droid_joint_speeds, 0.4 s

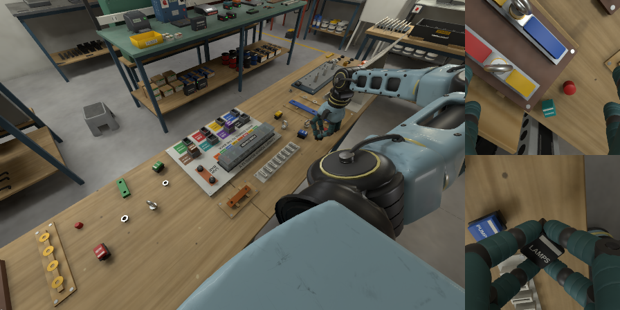R joints 57 116 -84 87 -74 67 -21, 221 -666 961, 0 0 -100, -99 17 0, 0, tips 19 -8 130, 19 9 131, -19 8 130, -19 -9 130. L joints 132 99 -116 125 -86 106 -19, 336 397 1084, 0 0 -100, 68 -73 0, 112, tips 19 66 131, 19 -66 131, -19 -66 131, -19 66 131. Torso joints 753. Base. Head -45 51. Camera 106 -55 1448, 45 -44 -78, -70 -71 0

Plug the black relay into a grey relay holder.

[-0.03, 0.12, 0.29, 0.03, 0.03, 0.28, -0.01, 1.00, 0.002, 0.002, 0.000, 0.000, -0.003, -0.002, 0.000, 0.000, 0.002, 0.000, 0.004, -0.001, 0.00, 0.00, 0.00, 0.00, 0.00, 0.00, 0.00, 0.00, 0.000, 0.000, 0.000, 0.000, 0.000, 0.000, 0.000, 0.000, 0.000, 0.000, 0.000, 0.000, 0.000, 0.000, 0.000, 0.000, 0.00, 0.00]
